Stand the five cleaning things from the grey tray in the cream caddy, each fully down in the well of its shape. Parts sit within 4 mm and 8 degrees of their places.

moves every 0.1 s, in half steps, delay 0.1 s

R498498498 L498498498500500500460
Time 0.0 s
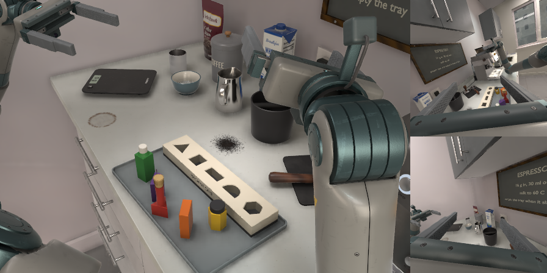C535 R531556395496507600596529501128e532632304 L441574458586507450450513415128e337641491

L509506484501498506460
L527518462503494516461
L546530437505488525500
L558540418507484533500
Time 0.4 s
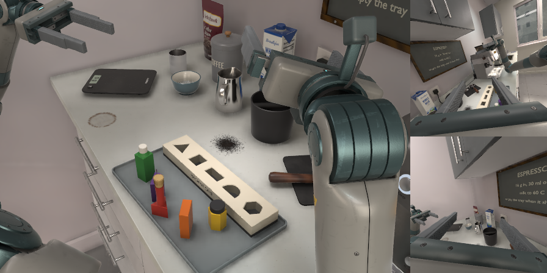C535 R531556395496507600596529501128e532632304 L444576455587512452451512414078e338639492

L566546408508482535500
L568550406508482537500e607432522
L568554406508482539500
L568554406508482539500
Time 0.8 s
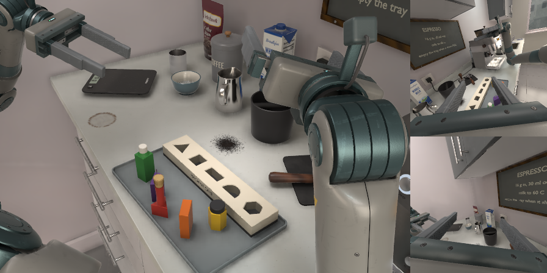C535 R531556395497507600596529501128e532632304 L455584440587532461458506410078e349629496

L565556404508482539500
L564556405508482539500
L562558407508482539500
L562560407508482539500
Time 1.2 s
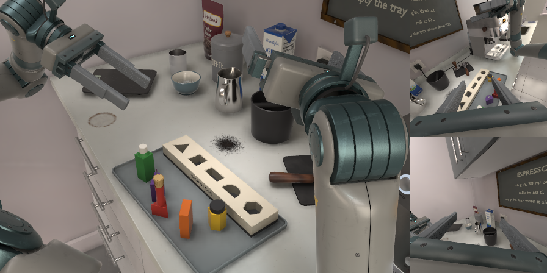C535 R531556395497507600596529501128e532632304 L467594424580553472466501406078e374616496

L562562407508482539500
L560562407508482537500
L560562407508482537500
L558562408508484537500e621438413
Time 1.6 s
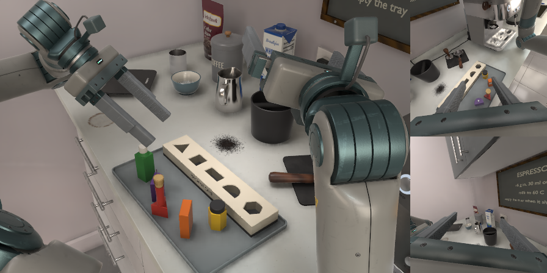C535 R532556395496507600596529501128e532632304 L478605408568571483477499403078e401605486

L555560413508484535500e604430414
L550558420509484533500e588436422
L536544439505488523500e562452438
L519524465503494514500
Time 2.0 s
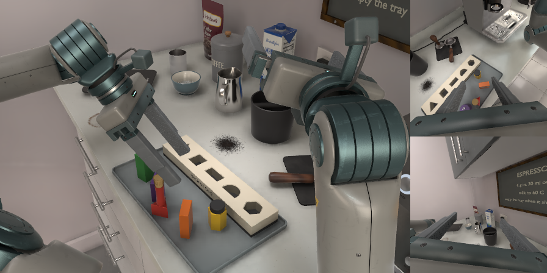C535 R531556395496507600596529501128e532632304 L488615393553584493486500401078e420594471

hold
L498498498
hold
hold
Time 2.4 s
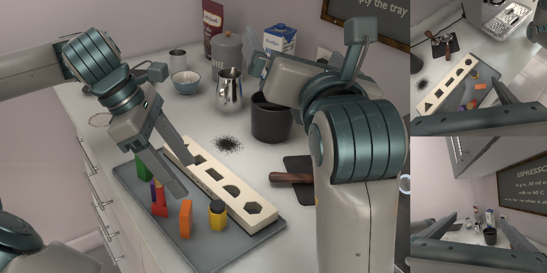C535 R531556395496507600596529501128e532632304 L490617391550587494488500401078e424590466

hold
hold
L494496499
hold
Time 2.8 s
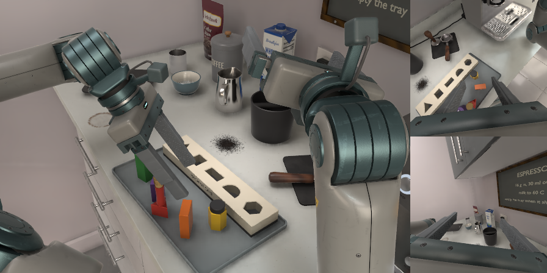C535 R531556395496507600596529501128e532632304 L490617390550586494488500401078e424590466

hold
hold
L498502500
L498522500
L500546500
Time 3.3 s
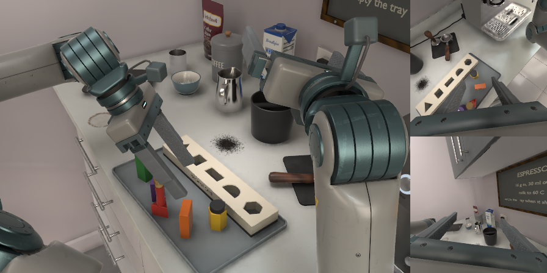C535 R531556395496507600596529501128e532632304 L490617390550586494488500401078e424590466

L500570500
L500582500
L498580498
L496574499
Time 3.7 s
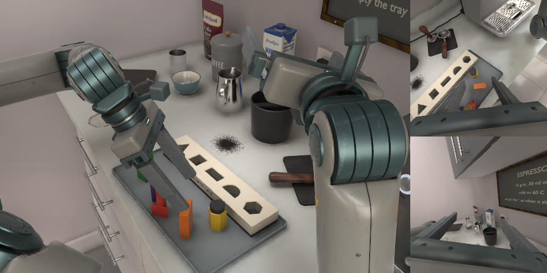C535 R531556395496507600596529501128e532632304 L490627391550586494488500401078e423597467

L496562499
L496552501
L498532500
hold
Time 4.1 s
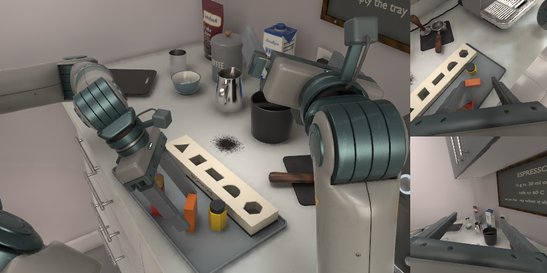C535 R531556395496507600596529501128e532632304 L490639391550586494488500401078e421605468

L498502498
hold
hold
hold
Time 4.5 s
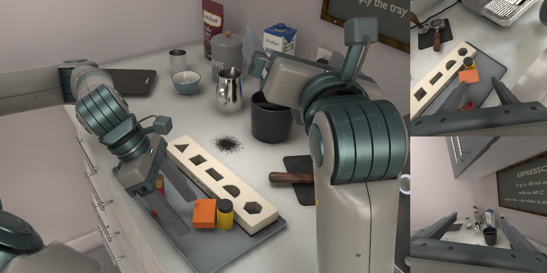C535 R531556395496507600596529501128e532632304 L490641390550586494488500401078e421606468

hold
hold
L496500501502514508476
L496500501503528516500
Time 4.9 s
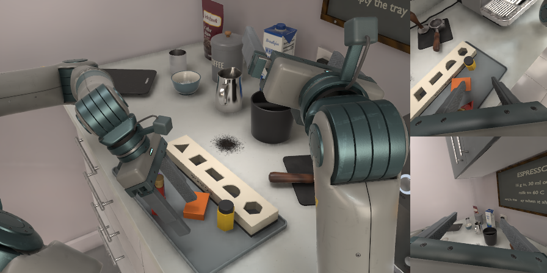C535 R531556395496507600596529501128e532632304 L490641390550586494488500401078e421606468

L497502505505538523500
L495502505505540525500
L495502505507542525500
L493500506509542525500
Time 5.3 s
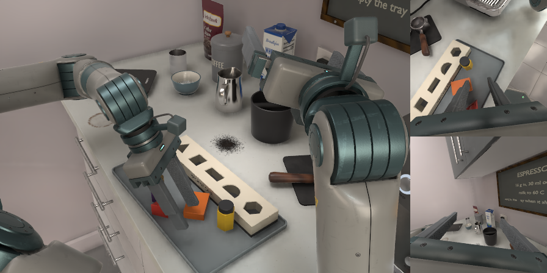C535 R531556395496507600596529501128e532632304 L490642391536592488467500405054e421603468

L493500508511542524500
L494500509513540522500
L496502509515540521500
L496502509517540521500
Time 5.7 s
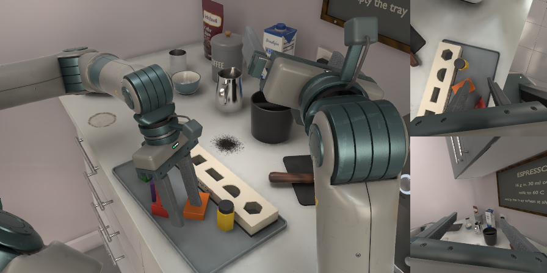C535 R531556395496507600596529501128e532632304 L489642393520597487445500416054e424598466

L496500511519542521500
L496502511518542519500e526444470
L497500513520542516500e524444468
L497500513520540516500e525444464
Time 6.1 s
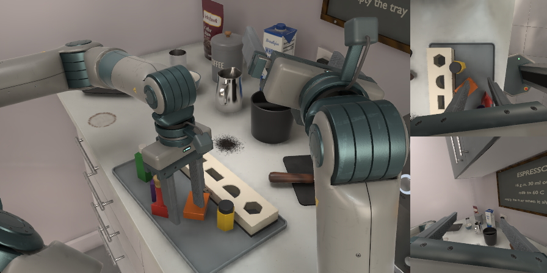C535 R532556395496507600596529501128e532632304 L489643394505600494426500432054e429592461

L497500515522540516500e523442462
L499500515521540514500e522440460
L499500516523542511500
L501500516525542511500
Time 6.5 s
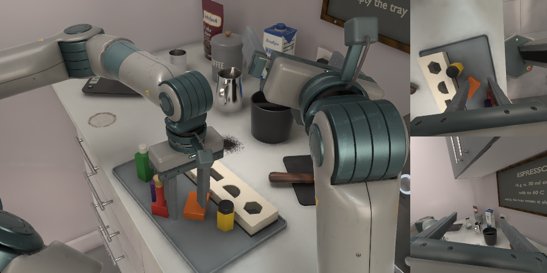C535 R531556395496507600596529501128e532632304 L489643397496600507412500452054e432582455

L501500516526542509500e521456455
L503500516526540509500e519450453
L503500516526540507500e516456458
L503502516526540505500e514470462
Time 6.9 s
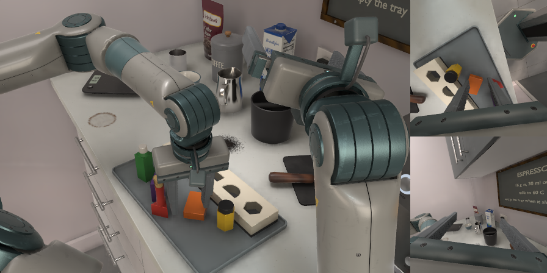C535 R531556395496507600596529501128e532632304 L490644400494597523403500475054e436574448

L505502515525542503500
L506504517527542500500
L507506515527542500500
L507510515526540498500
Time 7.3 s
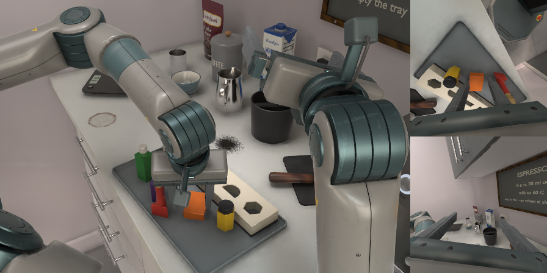C535 R531556395496507600596529501128e532632304 L491645402500593538400500499054e438569442

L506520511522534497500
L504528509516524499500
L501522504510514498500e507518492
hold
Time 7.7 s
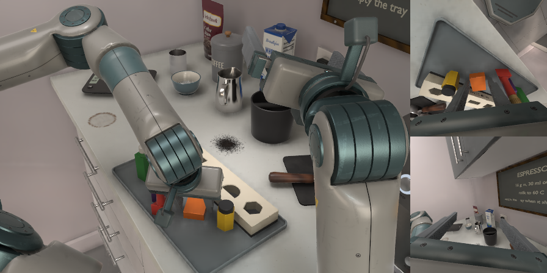C535 R531556395496507600596529501128e532632304 L493648404509587548402500518054e439568439

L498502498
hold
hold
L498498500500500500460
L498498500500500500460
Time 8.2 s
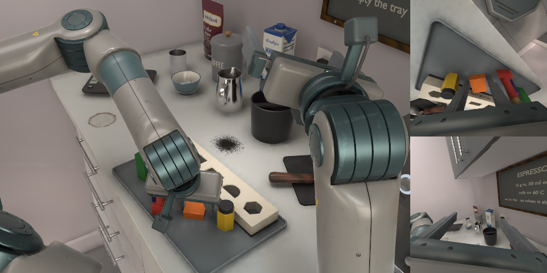C535 R531556395496507600596529501128e532632304 L493649404510587549402500519054e439569439

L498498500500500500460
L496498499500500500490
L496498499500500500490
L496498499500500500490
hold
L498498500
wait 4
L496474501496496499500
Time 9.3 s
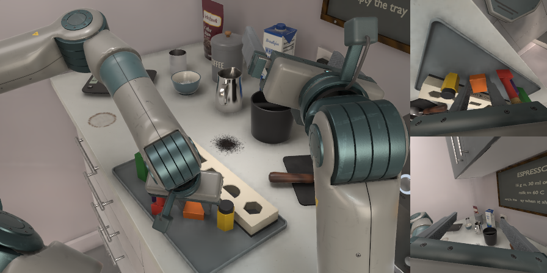C535 R531556395496507600596529501128e532632304 L493649404510587549402500519043e439569439

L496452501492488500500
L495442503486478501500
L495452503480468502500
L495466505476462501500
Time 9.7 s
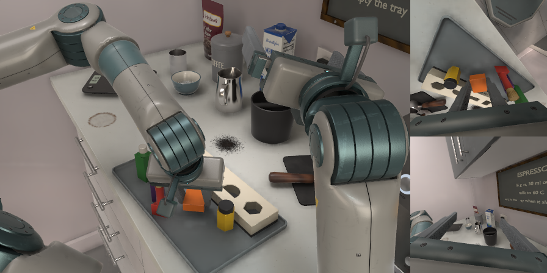C535 R531556395496507600596529501128e532632304 L493643405506589545401501512043e438567440

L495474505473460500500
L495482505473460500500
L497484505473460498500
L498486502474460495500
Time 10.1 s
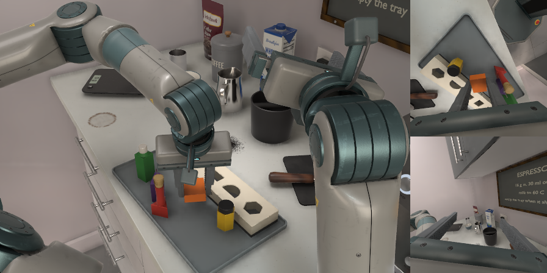C535 R531556395496507600596529501128e532632304 L492639406497595531401500488043e436567445

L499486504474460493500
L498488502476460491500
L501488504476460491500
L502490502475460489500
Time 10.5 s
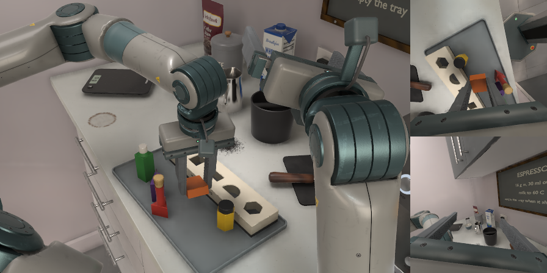C535 R531556395496507600596529501128e532632304 L493637406495599515406500465043e433570451

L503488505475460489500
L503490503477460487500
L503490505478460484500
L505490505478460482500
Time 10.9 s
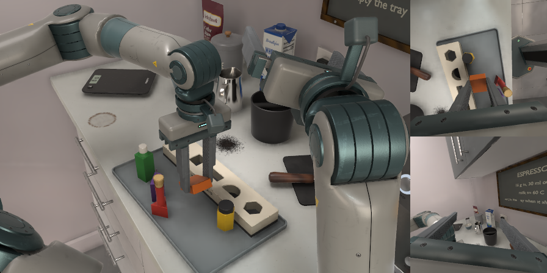C535 R531556395496507600596529501128e532632304 L494635407500600500417500444043e428573459

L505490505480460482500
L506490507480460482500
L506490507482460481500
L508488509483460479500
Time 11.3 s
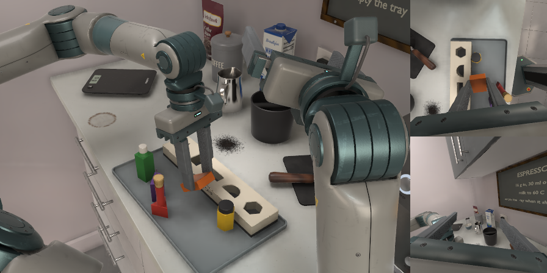C535 R531556395496507600596529501128e532632304 L495634408511599490433500426043e422575467

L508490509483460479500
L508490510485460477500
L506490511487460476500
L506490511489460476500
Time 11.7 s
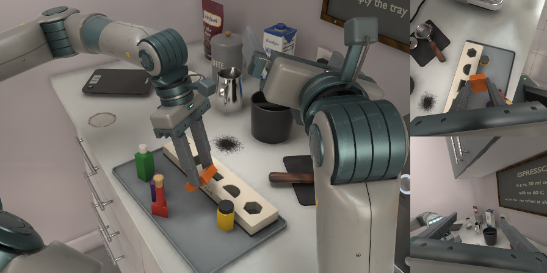C535 R531556395496507600596529501128e532632304 L497633410527595485452500412043e416578474

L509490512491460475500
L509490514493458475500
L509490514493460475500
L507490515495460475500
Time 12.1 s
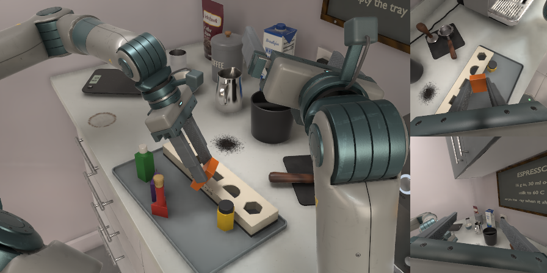C535 R531556395496507600596529501128e532632304 L499631412543589489475500403043e411580479

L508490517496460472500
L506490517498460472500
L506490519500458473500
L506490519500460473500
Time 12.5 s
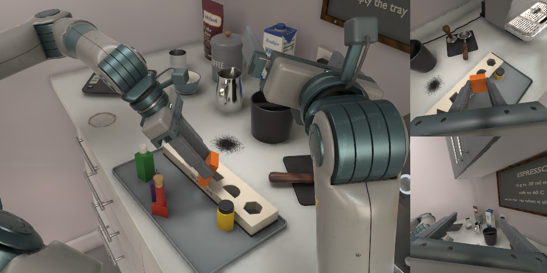C535 R531556395496507600596529501128e532632304 L501630415558581499498500400043e408582481

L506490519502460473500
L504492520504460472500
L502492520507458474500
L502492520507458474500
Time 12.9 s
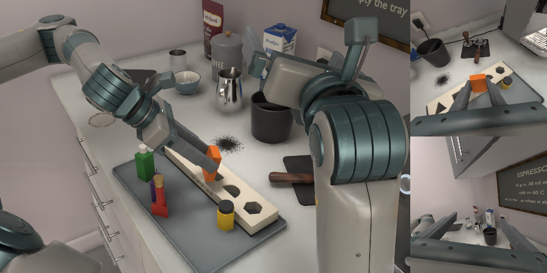C535 R531556395496507600596529501128e532632304 L502629418569571515521500402043e410585480

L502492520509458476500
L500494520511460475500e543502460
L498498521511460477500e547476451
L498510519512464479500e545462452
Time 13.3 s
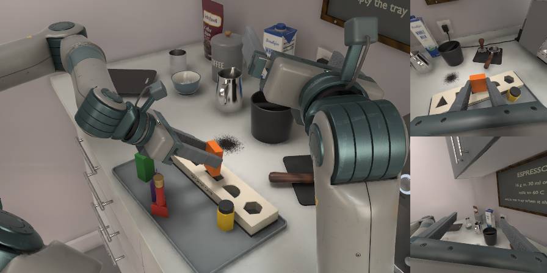C535 R531556395496507600596529501128e532632304 L503628422572560535544500410043e416587475

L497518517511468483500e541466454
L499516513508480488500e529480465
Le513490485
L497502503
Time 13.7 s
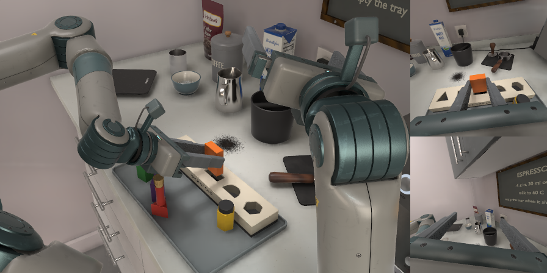C535 R532556395496507600596529501128e532632304 L503631424570550550559500419043e423582467

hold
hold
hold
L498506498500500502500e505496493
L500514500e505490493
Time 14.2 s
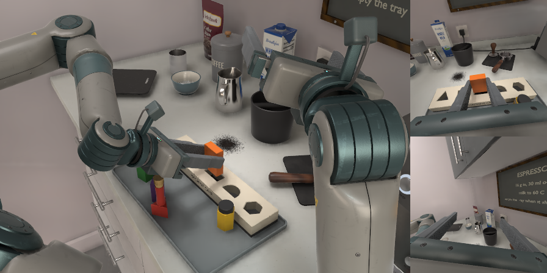C535 R531556395496507600596529501128e532632304 L503631425570550551559499419043e423581467

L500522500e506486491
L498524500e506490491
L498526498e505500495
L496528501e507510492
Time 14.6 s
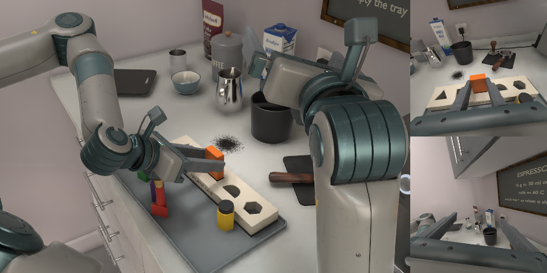C535 R531556395496507600596529501128e532632304 L503634424570551550559500419043e424579466

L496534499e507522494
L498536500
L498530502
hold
